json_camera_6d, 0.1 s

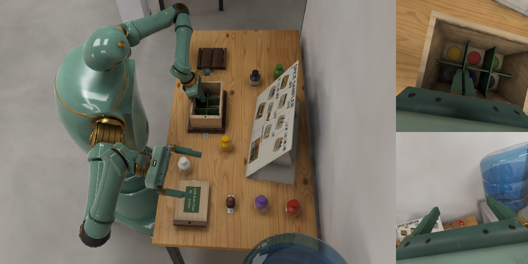R -13 115 1045, 98 19 -2, -18 87 -45, 110. L 23 -150 1736, 45 53 72, -7 83 -56, 4. Base. Camera 2264, -8 -55 -83
{"right": {"position": [-0.013, 0.115, 1.045], "rotation": [0.070, -0.450, -0.890, -0.183, 0.872, -0.455], "gripper": 0.110}, "left": {"position": [0.023, -0.150, 1.736], "rotation": [0.890, -0.196, -0.411, -0.075, 0.828, -0.556], "gripper": 0.004}, "base": [0.000, 0.000, 0.000]}

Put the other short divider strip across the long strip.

{"right": {"position": [-0.013, 0.115, 1.045], "rotation": [0.069, -0.450, -0.890, -0.183, 0.872, -0.455], "gripper": 0.110}, "left": {"position": [0.023, -0.149, 1.736], "rotation": [0.892, -0.195, -0.407, -0.075, 0.826, -0.559], "gripper": 0.014}, "base": [0.000, 0.000, 0.000]}
